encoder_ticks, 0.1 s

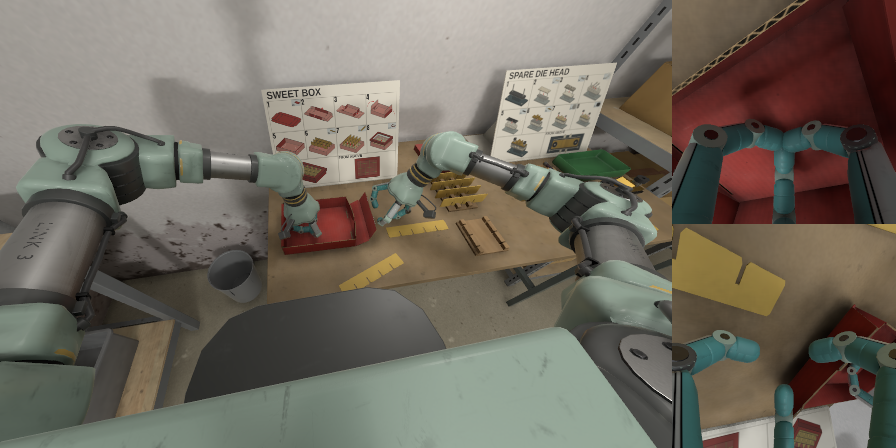R joints 63 54 -71 101 118 -84 -23, 483 -215 877, 2 46 -89, 2 89 46, 47, tips 0 -32 133, 28 16 132, -27 16 132. L joints 91 13 -115 91 111 -66 4, 490 -6 841, 1 -16 -99, 2 99 -16, 0, tips 0 6 131, 7 -4 132, -7 -4 132. Torso joints 368. Base. Head -10 53. Camera 95 -14 1394, 59 -10 -80, -17 -99 0
2770,2661,1245,3193,3396,1088,1783,47,0,-32,133,28,16,132,-27,16,132,3088,2199,744,3087,3308,1294,2090,0,0,6,131,7,-4,132,-7,-4,132,368,0,0,2048,1936,2654

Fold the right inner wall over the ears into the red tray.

2771,2659,1245,3190,3398,1086,1781,47,0,-31,133,28,16,132,-27,16,132,3074,2196,740,3077,3301,1299,2084,16,0,-10,118,-17,10,108,17,10,108,368,0,0,2048,1936,2654
